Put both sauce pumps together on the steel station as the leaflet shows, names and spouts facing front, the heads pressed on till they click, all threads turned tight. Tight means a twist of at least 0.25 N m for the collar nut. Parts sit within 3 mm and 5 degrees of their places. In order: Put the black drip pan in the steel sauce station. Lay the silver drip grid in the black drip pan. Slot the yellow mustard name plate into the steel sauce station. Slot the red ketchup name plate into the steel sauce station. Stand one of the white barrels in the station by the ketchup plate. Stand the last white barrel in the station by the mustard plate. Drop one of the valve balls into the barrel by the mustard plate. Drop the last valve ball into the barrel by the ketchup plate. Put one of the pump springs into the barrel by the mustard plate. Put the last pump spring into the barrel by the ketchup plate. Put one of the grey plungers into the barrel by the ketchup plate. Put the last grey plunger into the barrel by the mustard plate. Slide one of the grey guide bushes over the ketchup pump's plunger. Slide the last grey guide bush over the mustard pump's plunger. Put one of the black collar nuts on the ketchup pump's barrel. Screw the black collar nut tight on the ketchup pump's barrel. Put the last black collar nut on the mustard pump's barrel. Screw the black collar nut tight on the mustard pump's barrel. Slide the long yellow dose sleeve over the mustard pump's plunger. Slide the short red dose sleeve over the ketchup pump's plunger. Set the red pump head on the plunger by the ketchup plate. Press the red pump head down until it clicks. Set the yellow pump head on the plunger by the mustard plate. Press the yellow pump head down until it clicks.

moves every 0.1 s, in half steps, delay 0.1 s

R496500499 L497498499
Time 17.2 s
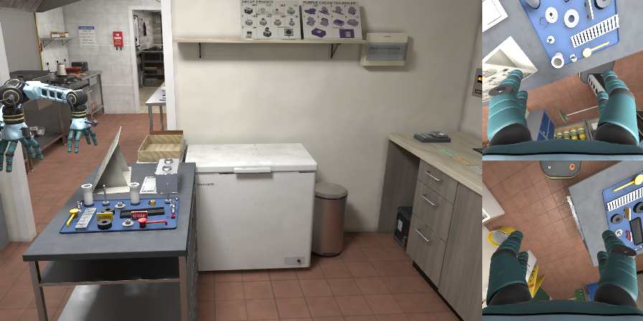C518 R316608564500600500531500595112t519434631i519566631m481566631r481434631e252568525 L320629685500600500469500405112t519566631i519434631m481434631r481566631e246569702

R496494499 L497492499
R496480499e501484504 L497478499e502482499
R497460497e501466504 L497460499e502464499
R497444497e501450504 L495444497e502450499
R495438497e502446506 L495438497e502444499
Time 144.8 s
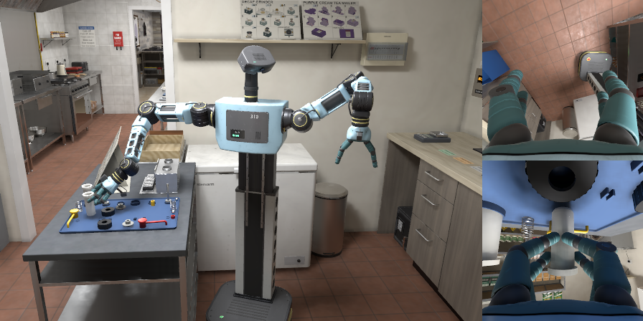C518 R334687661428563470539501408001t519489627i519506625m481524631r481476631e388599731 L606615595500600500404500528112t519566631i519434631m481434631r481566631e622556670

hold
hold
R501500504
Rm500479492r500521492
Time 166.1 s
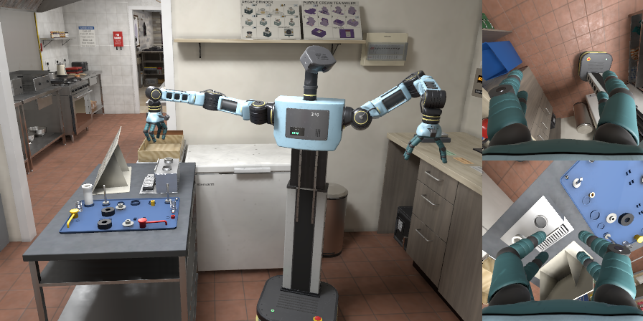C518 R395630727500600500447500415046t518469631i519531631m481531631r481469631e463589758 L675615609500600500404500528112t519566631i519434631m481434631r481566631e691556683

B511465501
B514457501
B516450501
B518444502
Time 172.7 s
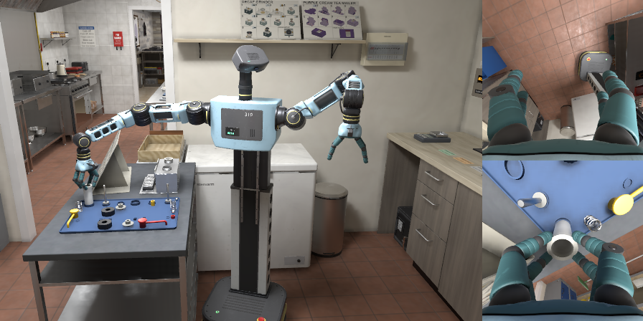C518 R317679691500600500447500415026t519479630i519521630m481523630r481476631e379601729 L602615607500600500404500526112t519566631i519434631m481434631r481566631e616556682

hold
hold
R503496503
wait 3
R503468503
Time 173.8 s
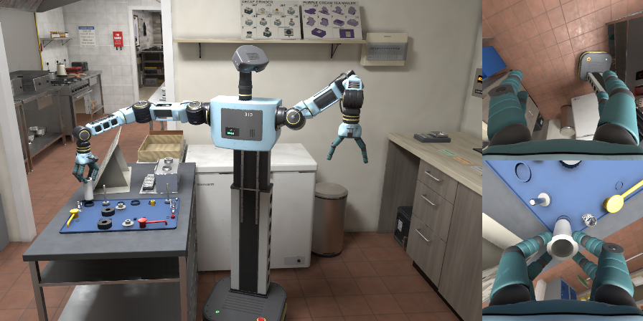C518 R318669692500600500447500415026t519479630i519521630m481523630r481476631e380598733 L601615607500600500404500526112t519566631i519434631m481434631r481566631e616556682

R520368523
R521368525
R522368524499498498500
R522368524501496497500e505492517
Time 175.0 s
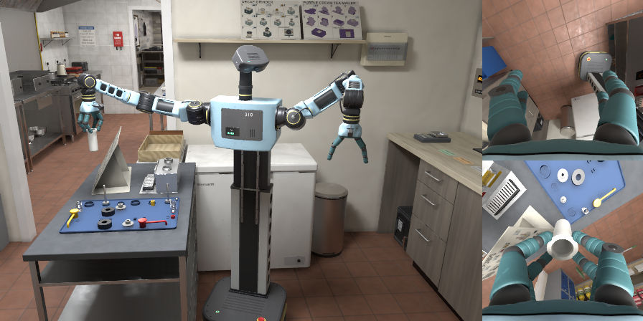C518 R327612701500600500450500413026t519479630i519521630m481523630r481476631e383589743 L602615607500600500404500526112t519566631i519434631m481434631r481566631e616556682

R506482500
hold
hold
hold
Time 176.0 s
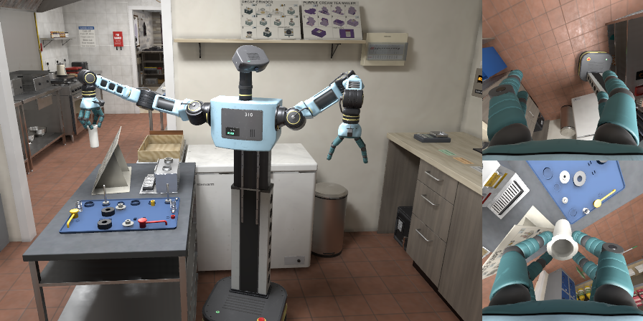C518 R327609703500600500450500414026t519479630i519521630m481523630r481476631e385585743 L601615605500600500404500527112t519566631i519434631m481434631r481566631e617556679

R508494493 B522532455
B527538445
B532543436
Rt500508498m500483494 B535548430
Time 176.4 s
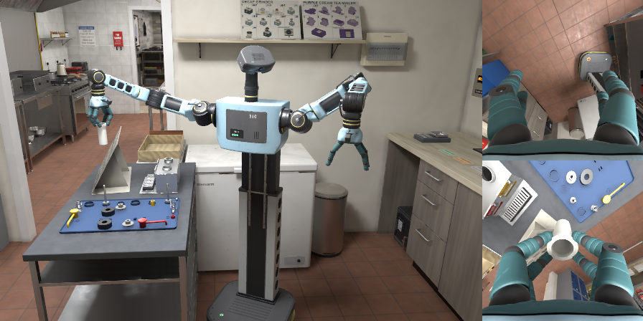C518 R336608713500600500439500420026t519479630i519521630m481523630r481476631e397585746 L596615583500600500408500539112t519566631i519434631m481434631r481566631e620556655

B538552425
B541554421
B542554418
B541554419
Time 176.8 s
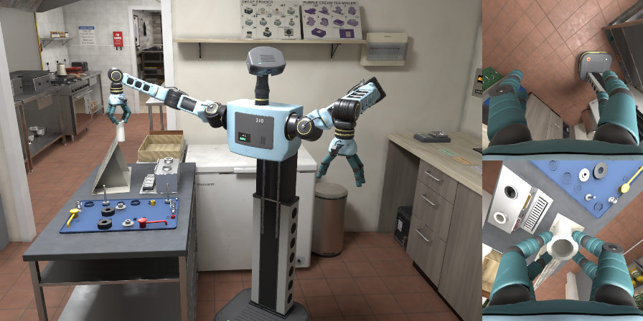C518 R354609730500600500424500435026t519479630i519521630m481522630r481476631e421585748 L579615546500600500418500558112t519566631i519434631m481434631r481566631e618556611

B540553421
B538551425
B535547431
B531542438
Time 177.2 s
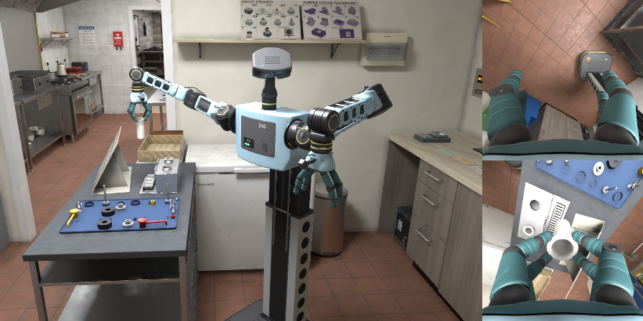C518 R376608741500600500411500455026t519479630i519521630m481522630r481476631e445585745 L553615511500600500434500575112t519566631i519434631m481434631r481566631e606556566

B527536447
B521530457
B516523468
B510514479
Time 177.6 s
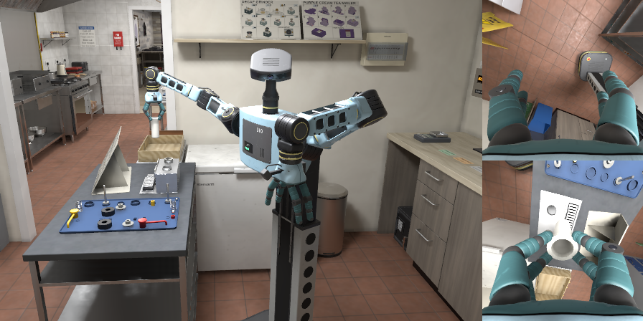C518 R392608746500600500405500469026t519479630i519521630m481522630r481476631e461585739 L530615491500600501447500585112t519566631i519434631m481434631r481566631e592556537

hold
hold
hold
hold
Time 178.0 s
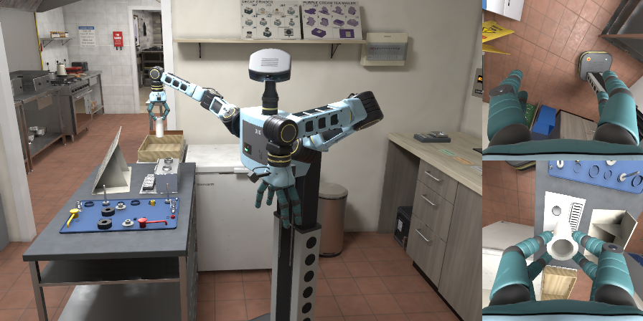C518 R396608748500600500404500473026t519479630i519521630m481522630r481476631e465585738 L525615487500600500450500587112t519566631i519434631m481434631r481566631e588556531

hold
hold
hold
Ri501485495m501483494r501519493
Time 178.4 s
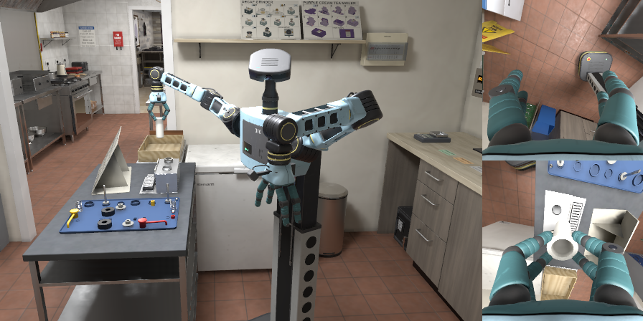C518 R396609748500600500404500473026t519479630i519521630m481522630r481476631e465585738 L525615488500600500450500586112t519566631i519434631m481434631r481566631e588556531

hold
hold
hold
hold
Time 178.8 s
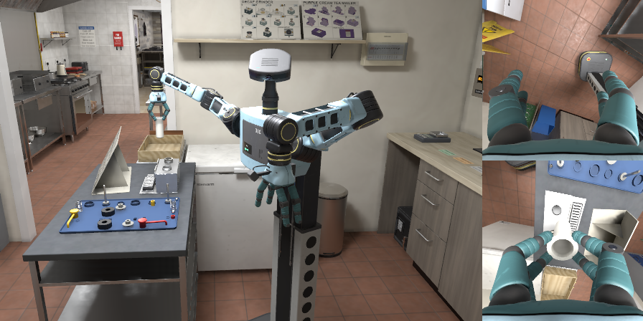C518 R396609748500600500404500473026t519479630i519521630m481523630r481476630e465585738 L525615488500600500450500586112t519566631i519434631m481434631r481566631e588556531

R510528497
R515560495503498501500
R526596496
R532616494
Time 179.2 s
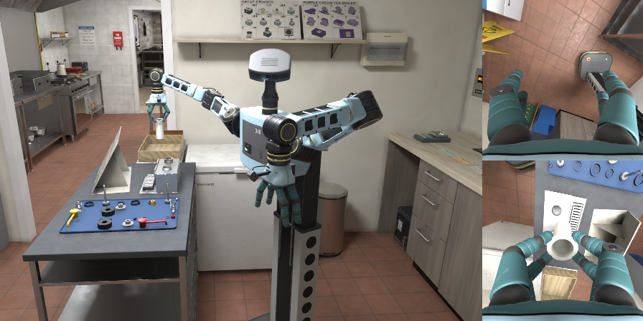C518 R396612748500600501404500472026t519479630i519521630m481523630r481476630e467584739 L525615488500600500450500586112t519566631i519434631m481434631r481566631e588556531

R534628493500498500500
R533628492
R527616493
R519594494
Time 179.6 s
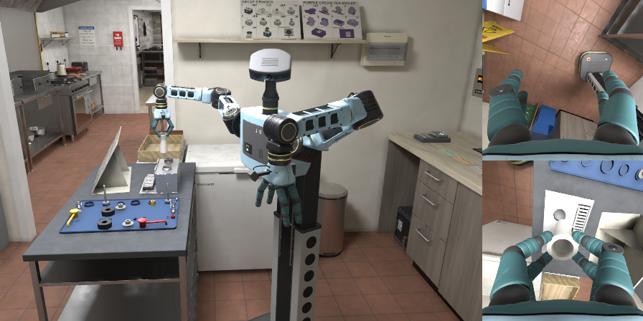C518 R401632747500600502404500471026t519479630i519521630m481523630r481476630e477583742 L525615488500600500450500586112t519566631i519434631m481434631r481566631e588556531

R513560496
R508530498
hold
hold
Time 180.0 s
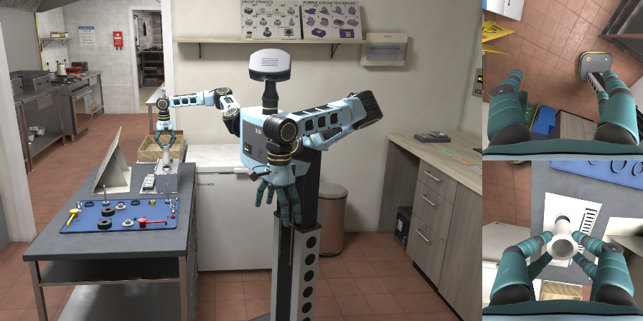C518 R403645746500600502404500471026t519479630i519521630m481523630r481476630e479583743 L525615488500600500450500586112t519566631i519434631m481434631r481566631e588556531

hold
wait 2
R502506499
R503516497
R503520495
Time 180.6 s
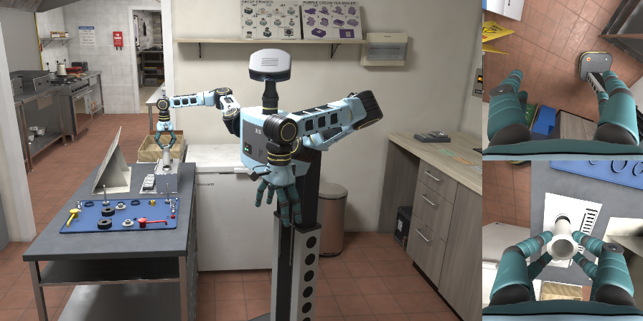C518 R403645746500600502404500471026t519479630i519521630m481523630r481476630e479583743 L525615488500600500450500586112t519566631i519434631m481434631r481566631e588556531

R503520497
R502522499
R502528499
R502542499
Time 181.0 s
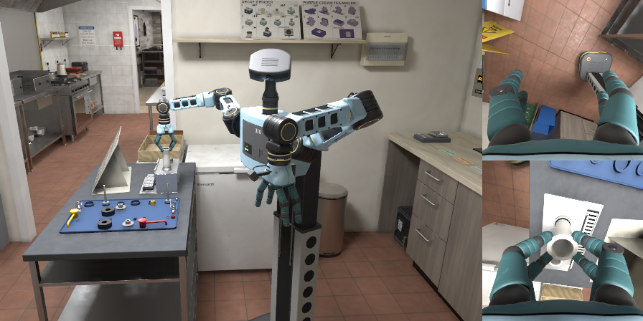C518 R403649745500600502404500471026t519479630i519521630m481523630r481476630e479583743 L525615488500600500450500586112t519566631i519434631m481434631r481566631e588556531

R502556499
R502568499
R503572501
R503572501
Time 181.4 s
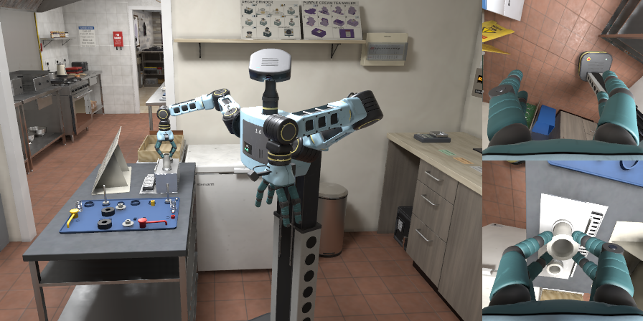C518 R403659745500600501404500471026t519479630i519521630m481523630r481476630e477584742 L525615488500600500450500586112t519566631i519434631m481434631r481566631e588556531

R503568501i501485495m501483494r501519493
R502556499i501485495m501483494r501519493
R504542499i501485495m501483494r501519493
R504524499i501485495m501483494r501519493
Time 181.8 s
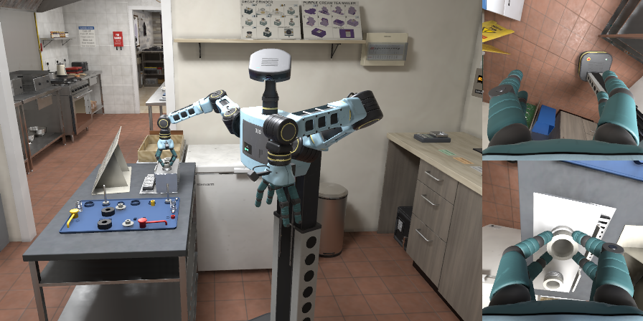C518 R403670745500600501404501471026t519479630i519521630m481523630r481476630e475586742 L525615488500600500450500586112t519566631i519434631m481434631r481566631e588556531

Ri501485495m501483494r501519493
R503502501i501485495m501483494r501519493
Ri501485495m501483494r501519493
Ri501485495m501483494r501519493
Ri501485495m501483494r501519493
Ri501485495m501483494r501519493
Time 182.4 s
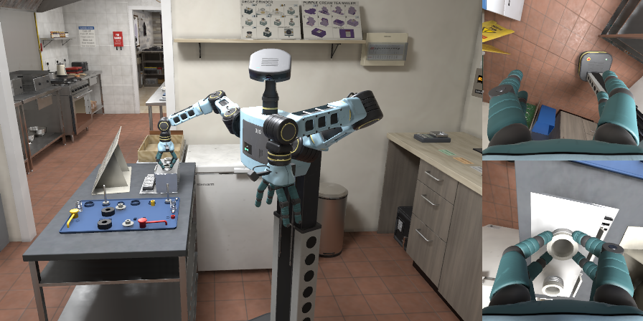C518 R403672745500600502404500471026t519479630i519521630m481523630r481476630e474587742 L525615488500600500450500586112t519566631i519434631m481434631r481566631e588556531

Ri501485495m501483494r501519493
Rt500504499i501492498m501491497r501510497
Rt499500500i500499500m500501500r500499500
Rt500498500i500502500m500502500r500498500
Rt500496500i500504500m500504500r500496500
Rt500496500i500504500m500504500r500496500
hold
Rt500498500i500503500r500499500
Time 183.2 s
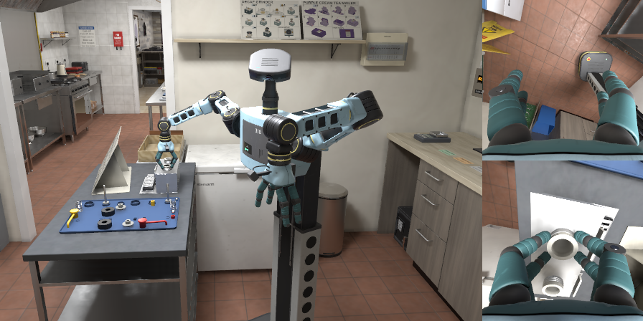C518 R403672745500600502404500471034t519475630i519525631m481527630r481472631e474587742 L525615488500600500450500586112t519566631i519434631m481434631r481566631e588556531

Rt500497500i500503500m500502500r500499500
Ri500503500
Rt500498501m500502501
Rt500498501
hold
Ri500501500
hold
R504494499t500506500i500495501m500494500r500505501
R506468494498506501500t500502500i500499500m500497499r500501500
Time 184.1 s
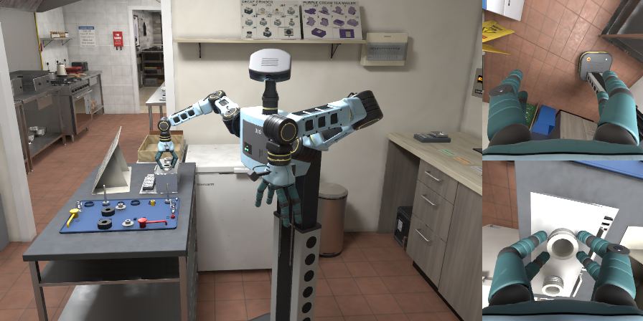C518 R403672745500600502404500471043t519470631i519529631m481530631r481471631e474587742 L525615488500600500450500586112t519566631i519434631m481434631r481566631e588556531

R512442484498518501500t500506499i500492499m500491498r500508499
R524442463498542501500t500505500i500495500m500495500r500505500
R534462441500566500500
R541490426498582501500t500504501i500496501m500497501r500503501e528484503
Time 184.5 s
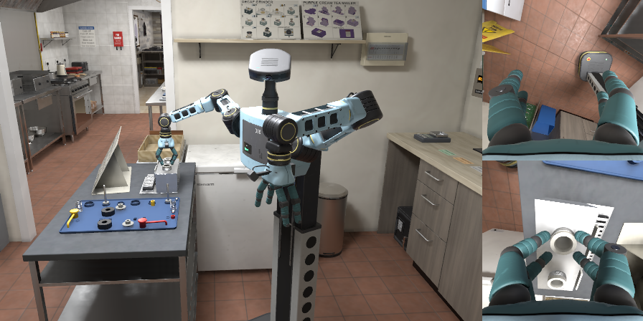C518 R404665743500600501402500480032t519476631i519524630m481523630r481476630e477585742 L525615488500600500450500586112t519566631i519434631m481434631r481566631e588556531

R544508421497590499500t500504500i500496500m500496500r500504500
R546522420497592499500t500504499i500495499m500495499r500505499
R548532420497592499500t500509497i500487496m500487496r500513496
R548544420498592501500t500502499i500497499m500497499r500503499
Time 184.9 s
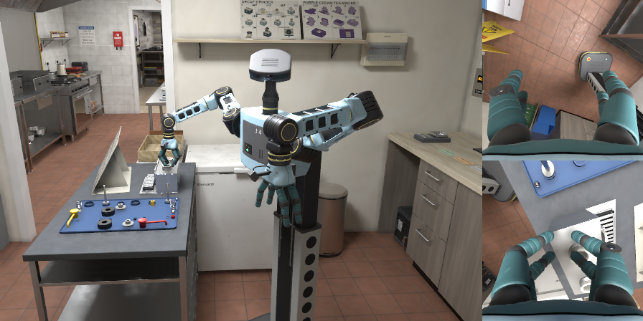C518 R411665731500600501404500527022t519481631i519520631m481520631r481480631e481582743 L525615488500600500450500586112t519566631i519434631m481434631r481566631e588556531

R548556420496592501500t500505499i500491498m500492498r500508498
R545578425496586501500t500496502i500505502m500505502r500495502
R541596432498580501500
R532598443498566501500
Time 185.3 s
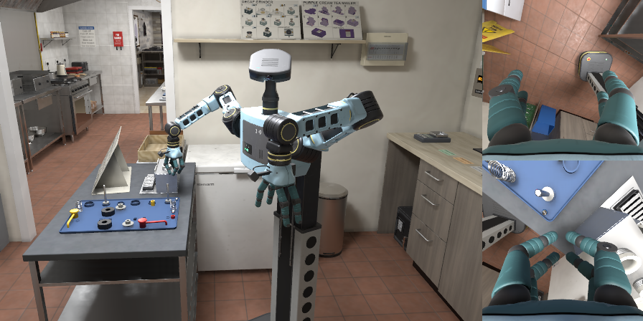C518 R418674718500600501429499571010t519485630i519512629m481513629r481487629e480581742 L525615488500600500450500586112t519566631i519434631m481434631r481566631e588556531

R526586456498552501500
R518556471498532501500
hold
hold
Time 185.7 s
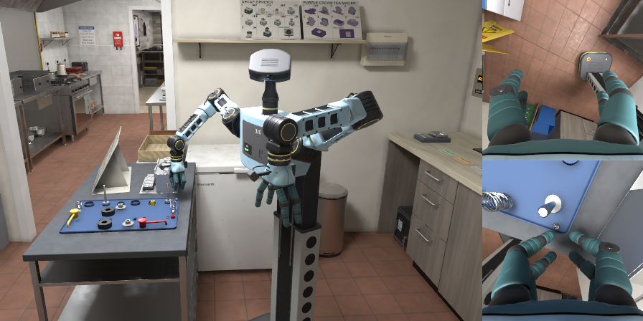C518 R423688710500600500455500589020t519482631i519518631m481518631r481482631e473585741 L525615488500600500450500586112t519566631i519434631m481434631r481566631e588556531

hold
R503500501
hold
R501500502
